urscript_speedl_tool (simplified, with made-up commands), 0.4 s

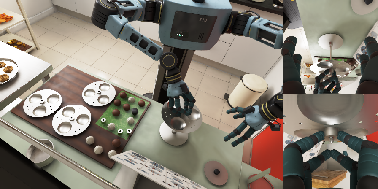R 229 592 424, 40 71 -58, 83 0 56, 17, tips 19 -16 130, 19 17 130, -19 5 127, -19 -5 127. L 404 586 363, -35 92 14, -37 0 -93, 112, tips 19 66 131, 19 -66 131, -19 -66 131, -19 66 131. Base. Camera 776, 7 76 65, 100 -9 0

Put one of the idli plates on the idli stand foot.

right: speedl(in_tool([0.129, 0.000, 0.129, 0.00, 0.00, 0.00]), a=5)
right: rq_move(250)
right: set_thumb([0.000, 0.000, 0.000])
right: set_index([0.000, 0.000, 0.000])
right: set_middle([0.000, 0.000, 0.000])
right: set_ring([0.000, 0.000, 0.000])
left: speedl(in_tool([0.000, 0.000, 0.000, 0.00, 0.00, 0.00]), a=5)
left: rq_move(0)
left: set_thumb([0.000, 0.000, 0.000])
left: set_index([0.000, 0.000, 0.000])
left: set_middle([0.000, 0.000, 0.000])
left: set_ring([0.000, 0.000, 0.000])
set_base([0.000, 0.000, 0.000])
